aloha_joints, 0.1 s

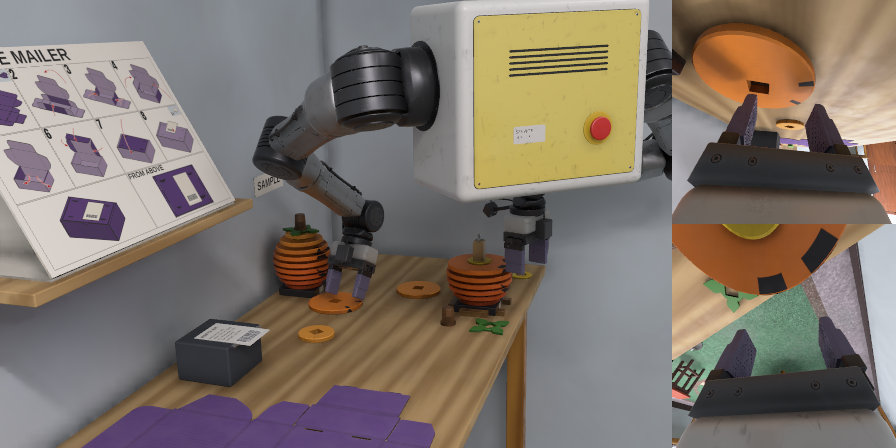R joints 47 50 -87 134 49 -87 55, 292 -181 123, 0 0 -100, 48 -88 0, 78. L joints 73 12 -118 65 89 -82 5, 506 143 41, -28 37 -88, -79 -61 0, 61. Torso joints 432. Base. Camera -1031 609 592, 93 -27 -24, -29 -95 -5
[1.266, 0.215, -2.057, 1.138, 1.552, -1.438, 0.087, 0.65, 0.823, 0.873, -1.520, 2.338, 0.863, -1.526, 0.963, 0.83, 0.432, 0.000, 0.000, 0.000]

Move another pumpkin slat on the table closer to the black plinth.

[1.235, 0.200, -2.058, 1.103, 1.537, -1.422, 0.081, 0.65, 0.823, 0.872, -1.520, 2.337, 0.863, -1.526, 0.963, 0.83, 0.432, 0.000, 0.000, 0.000]
